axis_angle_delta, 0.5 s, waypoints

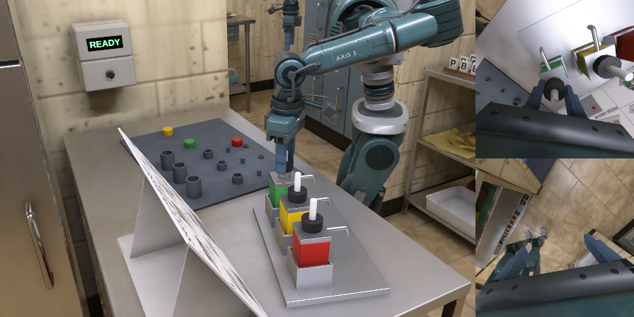R 332 -380 1088, 0 0 -100, 0 -100 0, 110. L 194 604 1039, 1 0 -100, 20 98 0, 38. Base. Camera 74 1440 1475, 24 -86 -45, -97 -25 -2

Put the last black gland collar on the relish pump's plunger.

left position: 0.0 0.0 -1.3; gripper: 3.2
base: 0.0 0.0 0.0
